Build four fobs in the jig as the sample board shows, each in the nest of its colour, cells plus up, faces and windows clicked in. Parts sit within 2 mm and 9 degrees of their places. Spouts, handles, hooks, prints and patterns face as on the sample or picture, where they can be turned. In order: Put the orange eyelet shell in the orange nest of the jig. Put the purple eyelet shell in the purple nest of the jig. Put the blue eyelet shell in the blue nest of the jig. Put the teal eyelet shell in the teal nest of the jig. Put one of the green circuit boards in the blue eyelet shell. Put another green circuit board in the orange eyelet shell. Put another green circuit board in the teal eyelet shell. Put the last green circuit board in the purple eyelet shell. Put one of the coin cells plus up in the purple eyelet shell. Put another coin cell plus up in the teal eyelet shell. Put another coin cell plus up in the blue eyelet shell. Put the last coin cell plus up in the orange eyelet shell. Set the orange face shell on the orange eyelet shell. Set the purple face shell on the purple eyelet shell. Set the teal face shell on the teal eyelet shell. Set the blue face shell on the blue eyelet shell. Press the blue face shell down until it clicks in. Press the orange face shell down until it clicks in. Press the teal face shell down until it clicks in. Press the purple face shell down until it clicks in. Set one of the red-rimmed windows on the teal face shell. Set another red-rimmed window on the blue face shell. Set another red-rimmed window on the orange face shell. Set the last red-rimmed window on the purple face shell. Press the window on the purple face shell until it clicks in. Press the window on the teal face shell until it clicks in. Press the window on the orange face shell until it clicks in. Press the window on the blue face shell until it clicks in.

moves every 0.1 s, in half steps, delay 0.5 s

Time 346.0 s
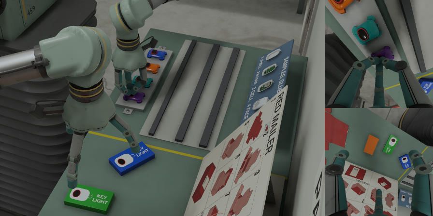C542 R467683419500600500536500593142t500418647i571541647m429541647e399637413 L479731526501600500596499471000t500508647i506498647m493498647e514670587

L504490507
L506482521
L513480548t500471478i463521462
L520480580
L523488589
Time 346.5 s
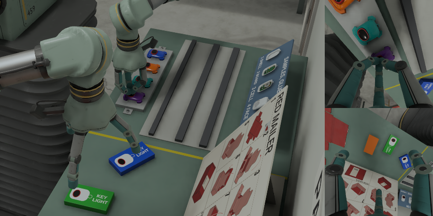C542 R467683419500600500536500593142t500418647i571541647m429541647e399637413 L479732526501600500596499471000t500506646i505498646m495498646e514670586

L520498578
L513506550
L505512524t500473480i465519466m534519467
L500516508t500479486i471516475m528515476
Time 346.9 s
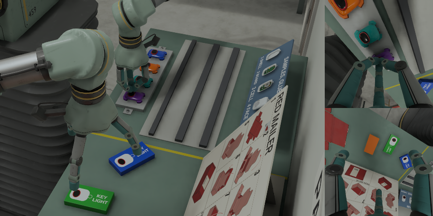C542 R468683419500600500536500593142t500418647i571541647m429541647e399637413 L481729530500600500596500471000t500506646i505498646m495498646e516668594

L499518502t500485490i478512483m521512484
L499522502t500492494i486508490m513507490
L499524504t500498498i494503496m505503497
L501528504t500499499i497501498m503501498
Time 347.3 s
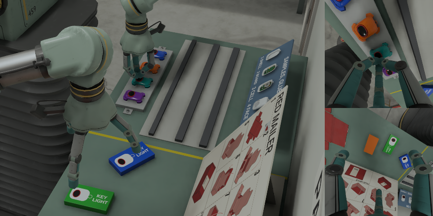C542 R468683419500600500536500593142t500418647i571541647m429541647e399637413 L485730543500600500596500471000t500506646i505498646m495498646e516668605

Lt500493497i490505495m509504495
L501526504501500502500t500481489i476513482m523512482
Lt500472480i466519467m534519467
Lt500471478i464520465m536520465
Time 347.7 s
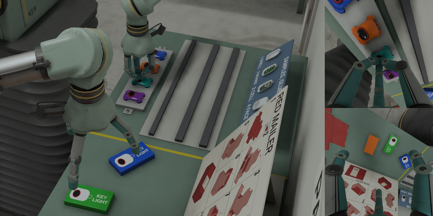C542 R467683419500600500536500593142t500418647i571541647m429541647e399637413 L484732543500600500596499471000t500508646i505498646m494498646e516669605

Lt500471479
L497516503t500502502i501499502m499499502
L497500503t500500502i500500502m501500502
L499490511i499500502
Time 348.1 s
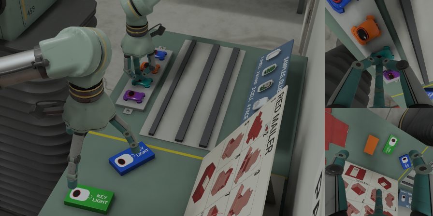C542 R467683419500600500536500593142t500418647i571541647m429541647e399637413 L485732542501600499596499471000t500507645i505498645m494498645e516670606

L504484526t500496500m503500501
L511482551t500490495i489506493m512506493
L520480580t500478486i473515478m527515478
L521486582t500469476i463521462m537521462
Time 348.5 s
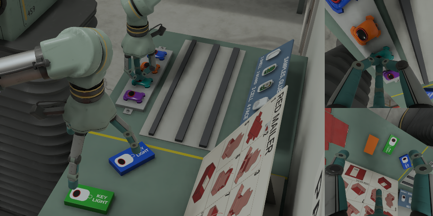C542 R468683419500600500536500593142t500418647i571541647m429541647e399637413 L485732542500600499596499471000t500509646i506498645m494498646e516669606

L515492556t500469476i463521462m537521462
Lt500470477
Li464521463
Lt500473480i467519467m533519467
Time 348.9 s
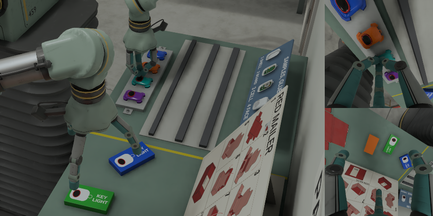C542 R468683419500600500536500593142t500418647i571541647m429541647e399637413 L487729549500600500596500471000t500507647i505497647m494497647e516667613

Lt500479485i473516476m527516476
Lt500485490i481512484m520512484
L500498506t500492494i488508491m512508491
L503502518t500498498i497503497m503503497
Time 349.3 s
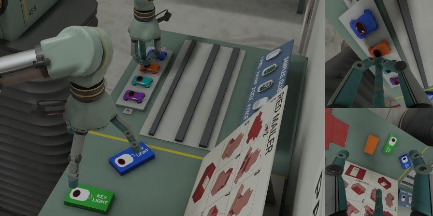C542 R468683419500600500536500593142t500418647i571541647m429541647e399637413 L489729556500600499596500471000t500506646i505497646m495497646e514666621

L506506527t500499499i498502498m502502498
L506510525i498502498m502502498
L503512516
L500516506
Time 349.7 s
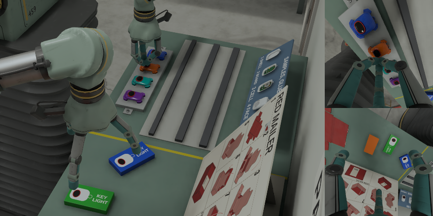C542 R468683419500600500536500593142t500418647i571541647m429541647e399637413 L489728556500600500596500471000t500507646i505498646m494498646e514666621

L499520502
L498524501
L499526502t500490495i488507493m511507493
L499526502t500479487i475515480m525515480
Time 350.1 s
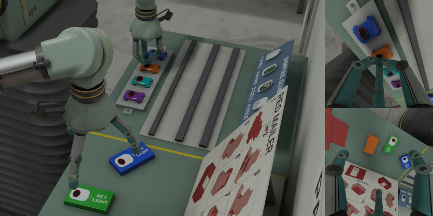C542 R468683419500600500536500593142t500418647i571541647m429541647e399637413 L490730560500600500596500471000t500509646i507497646m493497646e513666626

Lt500469477i464520464m535520465
hold
L497524503i465520466
Lt500470479m534520467
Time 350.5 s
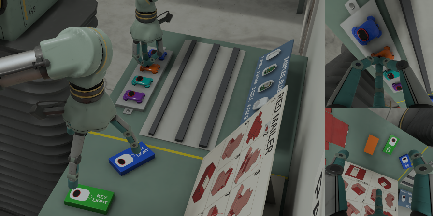C542 R467683419500600500536500593142t500418647i571541647m429541647e399637413 L490732560501600499596499471000t500509646i507497646m494497645e513667626

L495520504
L497506503
L495494506i465520466m535520466
L500486519t500499502i499500502m501500502
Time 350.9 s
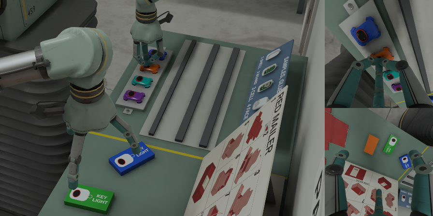C542 R468683419500600500536500593142t500418647i571541647m429541647e399637413 L490732560501600499596499471000t500507645i505498644m495498644e513668626

L507480538t500498502
L517478568t500495497i492504496m508504496
L524482587t500480487i475514481m525514481
L520492580t500470477i464521465m536521465
L513498548t500468476i462521461m538521461
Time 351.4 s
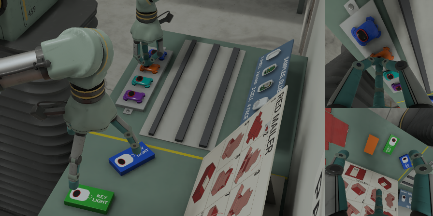C542 R468683419500600500536500593142t500418647i571541647m429541647e399637413 L490731560500600500596500471000t500507646i505498646m495498646e513667627

hold
hold
Lt500474481i468519469m532519469
L499498504t500480487i474516478m526516478
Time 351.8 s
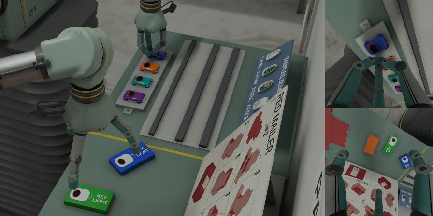C542 R468683419500600500536500593142t500418647i571541647m429541647e399637413 L494729573500600499596500471000t500506646i505498647m495498647e508663641

L501500510t500486491i481512486m518512486
L504504513t500492495i489507492m511507492
L503510510t500498498i497502497m503502497
L501514504
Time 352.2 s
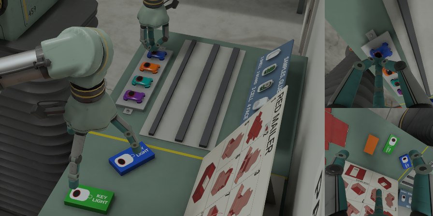C542 R468683419500600500536500593142t500418647i571541647m429541647e399637413 L495729575500600500596500471000t500506646i505497647m495497647e507663644

L499518502t500497498
L498520501m504502498
L499524502
L499526502
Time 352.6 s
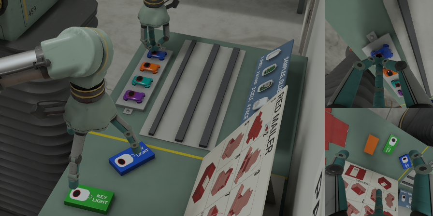C542 R468683419500600500536500593142t500418647i571541647m429541647e399637413 L495730576500600500596500471000t500508647i506498647m494498647e506663645

L499526502t500486492i483509489m517509489
Lt500475483i470516475m529516475
L499526504t500469477i464520464m536520464
Li464520465
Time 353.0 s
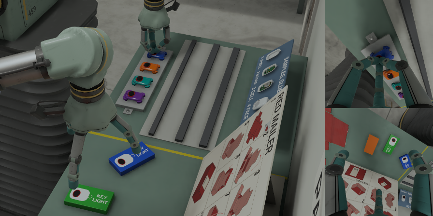C542 R467683419500600500536500593142t500418647i571541647m429541647e399637413 L495732576500600499596499471000t500509646i507498646m494498646e506665646

hold
L498516507t500474482i468518470m532519470
L498500507t500493494i487507489m513508489
L498486507t500520501i516490501m484491501
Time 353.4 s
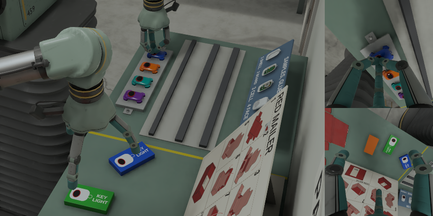C542 R467683419500600500536500593142t500418647i571541647m429541647e399637413 L495732576501600499596499471000t500507645i505498644m495497645e506665645

L497472505t500529502i527483502m472483502
L498462501i526483503
L498462492t500516501
L501462483
L504454472
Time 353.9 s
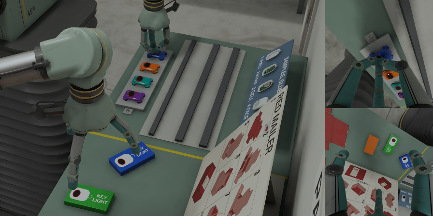C542 R468683419500600500536500593142t500418647i571541647m429541647e399637413 L495732576500600500596500471000t500508645i506498644m495498644e506665646

L508444464
L507438460
L505442463
L503454470
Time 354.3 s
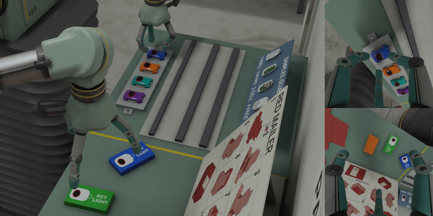C542 R468683419500600500536500593142t500418647i571541647m429541647e399637413 L495726576500600500596500471056t500536647i531482647m469482647e507662645

L502470480
L500484492
hold
hold
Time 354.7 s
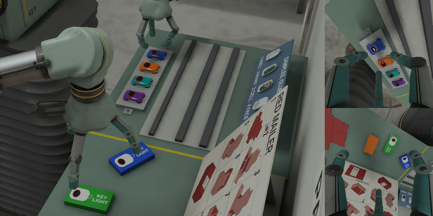C542 R468683419500600500536500593142t500418647i571541647m429541647e399637413 L497717569500600500596500471060t500538647i533481647m467481647e510656638

hold
hold
hold
hold
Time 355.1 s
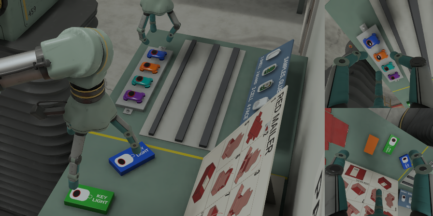C542 R468683419500600500536500593142t500418647i571541647m429541647e399637413 L497712566500600500596500471060t500538647i533481647m467481647e511654635

hold
hold
hold
hold
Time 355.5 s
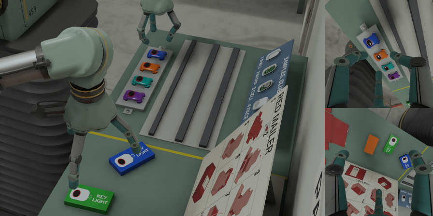C542 R468683419500600500536500593142t500418647i571541647m429541647e399637413 L497712566500600500596500471060t500538647i533481647m467481647e511654635

hold
hold
hold
hold
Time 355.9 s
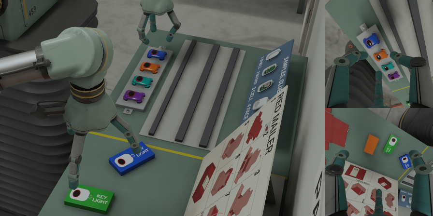C542 R468683419500600500536500593142t500418647i571541647m429541647e399637413 L497712566500600500596500471060t500538647i533481647m467481647e511654635

done
